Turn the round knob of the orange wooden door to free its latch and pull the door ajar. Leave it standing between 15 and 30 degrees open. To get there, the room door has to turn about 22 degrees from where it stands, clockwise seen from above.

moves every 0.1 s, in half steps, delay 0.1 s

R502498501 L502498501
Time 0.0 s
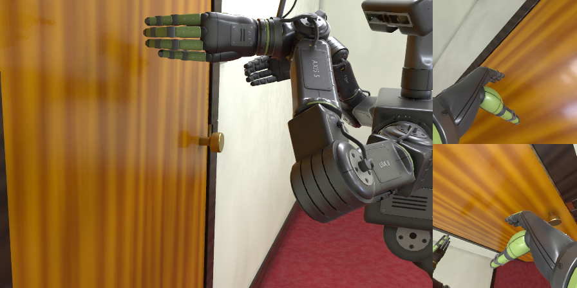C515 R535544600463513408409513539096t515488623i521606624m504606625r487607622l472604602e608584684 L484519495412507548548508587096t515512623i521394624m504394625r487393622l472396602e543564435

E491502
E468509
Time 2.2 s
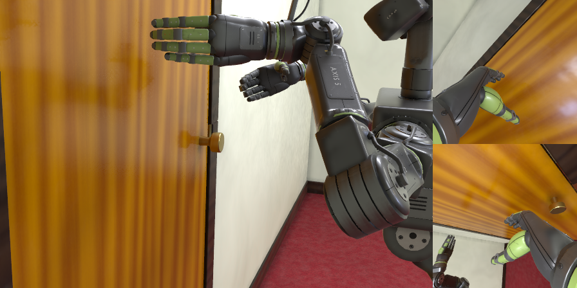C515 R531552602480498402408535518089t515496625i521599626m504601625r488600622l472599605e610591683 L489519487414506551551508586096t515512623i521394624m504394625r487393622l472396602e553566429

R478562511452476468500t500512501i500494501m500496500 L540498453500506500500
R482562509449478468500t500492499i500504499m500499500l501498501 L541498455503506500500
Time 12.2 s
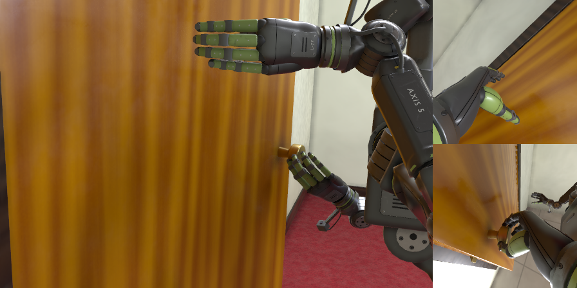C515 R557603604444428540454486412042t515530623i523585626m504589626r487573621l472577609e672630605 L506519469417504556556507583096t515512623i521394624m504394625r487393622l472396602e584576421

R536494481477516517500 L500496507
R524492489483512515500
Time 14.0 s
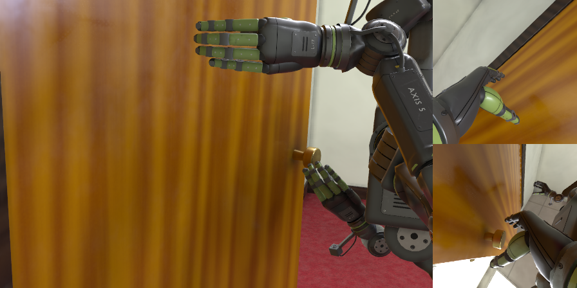C515 R567609593457429556448469421096t516487622i521603625m504606625r487602622l472602604e674627593 L506518470417504556556507583096t515512623i521394624m504394625r487393622l472396602e585576422

R551570478517500503500l500502499e504504559
R552570489518500501500e503498538
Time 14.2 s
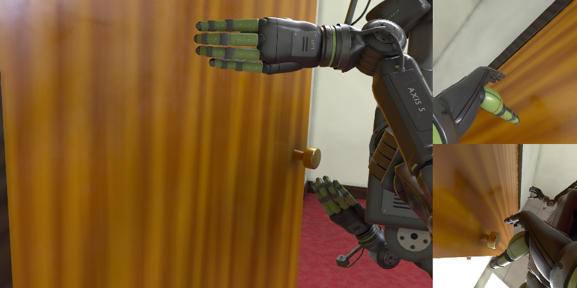C515 R572616589458426552448473419096t515487623i521601626m504606625r487605621l472603603e675627600 L506518470417504556556507583096t515512623i521394624m504394625r487393622l472396602e584576422

R544560500513502500500e504496519
R535544507506502501500e504496509
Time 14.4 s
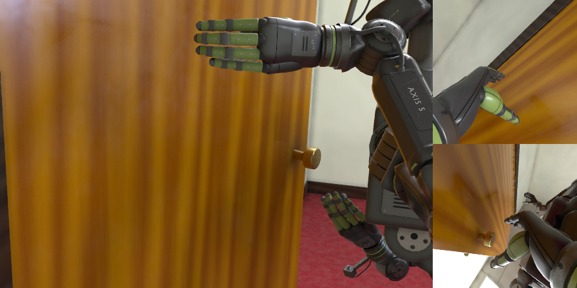C515 R577624588458422547448479417096t515488623i521601626m504606625r487606621l472604602e675627604 L506518470417504556556507583096t515512623i521394624m504394625r487393622l472396602e584576422

R519524509503500500500e502498503
hold
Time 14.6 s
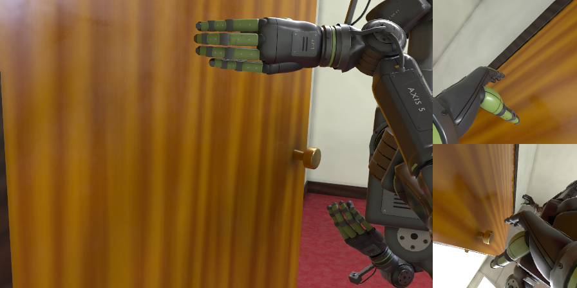C515 R581628588458421546447480417096t515488623i521601626m504606625r487606621l472604602e675627606 L506518470417504556556507583096t515512623i521394624m504394625r487393622l472396602e584576422

hold
hold
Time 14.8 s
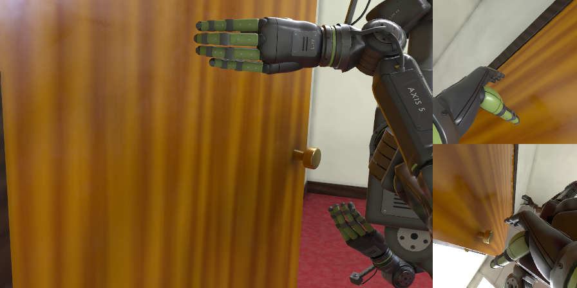C515 R581628589458421545448480417096t515488623i521601626m504606625r487606621l472604602e676627606 L506518470417504556556507583096t515512623i521394624m504394625r487393622l472396602e584576422

hold
hold
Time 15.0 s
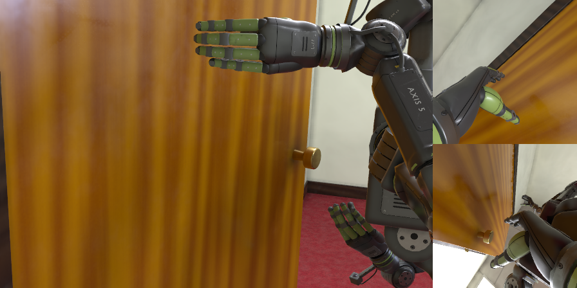C515 R581628589458421545448480417096t515488623i521601626m504606625r487606621l472604602e676627606 L506518470417504556556507583096t515512623i521394624m504394625r487393622l472396602e584576421

hold
hold
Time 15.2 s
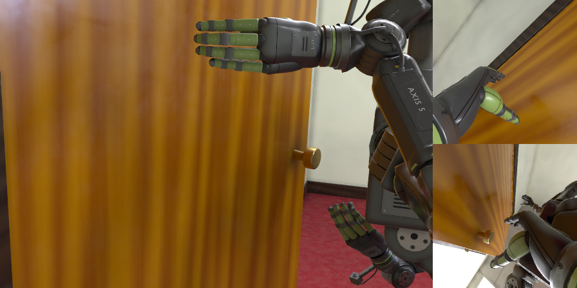C515 R581628589458421545448480417096t515488623i521601626m504606625r487606621l472604602e676627606 L506518470417504556556507583096t515512623i521394624m504394625r487393622l472396602e584576422

hold
hold
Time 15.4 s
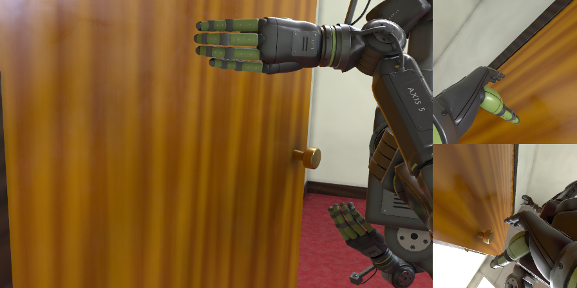C515 R581628589458421545448480417096t515488623i521601626m504606625r487606621l472604602e676627606 L506518470417504556556507583096t515512623i521394624m504394625r487393622l472396602e584576422

hold
hold
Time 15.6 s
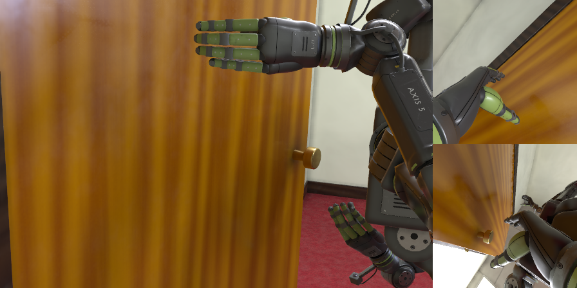C515 R581628589458421545448480417096t515488623i521601626m504606625r487606621l472604602e676627606 L506518470417504556556507583096t515512623i521394624m504394625r487393622l472396602e584576422

hold
hold
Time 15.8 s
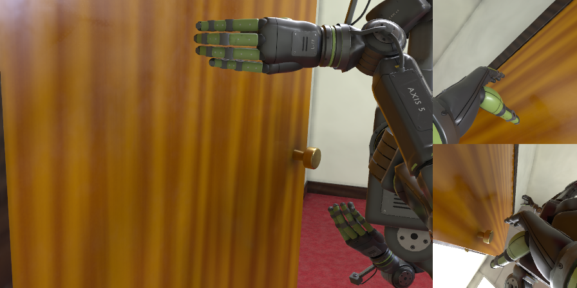C515 R581628589458421545448480417096t515488623i521601626m504606625r487606621l472604602e676627606 L506518470417504556556507583096t515512623i521394624m504394625r487393622l472396602e584576422

hold
hold
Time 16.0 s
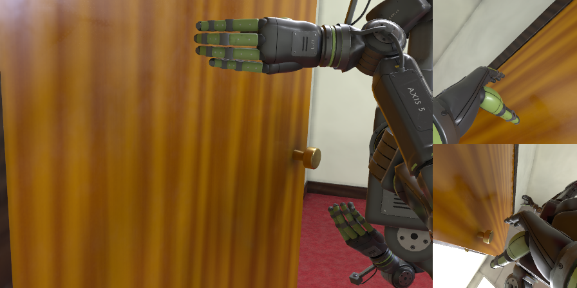C515 R581628589458421545448480417096t515488623i521601626m504606625r487606621l472604602e676627606 L506518470417504556556507583096t515512623i521394624m504394625r487393622l472396602e584576422

hold
hold
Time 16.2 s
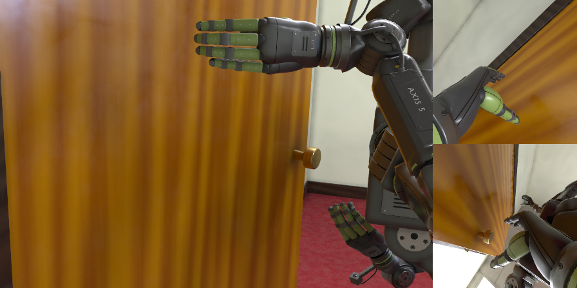C515 R581628589458421545448480417096t515488623i521601626m504606625r487606621l472604602e676627606 L506518470417504556556507583096t515512623i521394624m504394625r487393622l472396602e584576422

hold
hold
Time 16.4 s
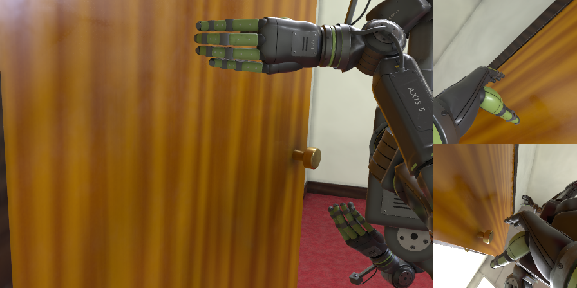C515 R581628589458421545448480417096t515488623i521601626m504606625r487606621l472604602e676627606 L506518470417504556556507583096t515512623i521394624m504394625r487393622l472396602e584576422

hold
hold
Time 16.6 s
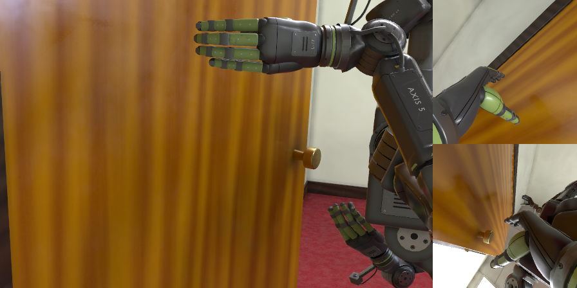C515 R581628589458421545448480417096t515488623i521601626m504606625r487606621l472604602e676627606 L506518470417504556556507583096t515512623i521394624m504394625r487393622l472396602e584576422

hold
hold
hold
hold
hold
hold
hold
hold
hold
hold
hold
hold
hold
hold
hold
hold
hold
hold
hold
hold
hold
hold
hold
hold
hold
hold
Ri500504499
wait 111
done
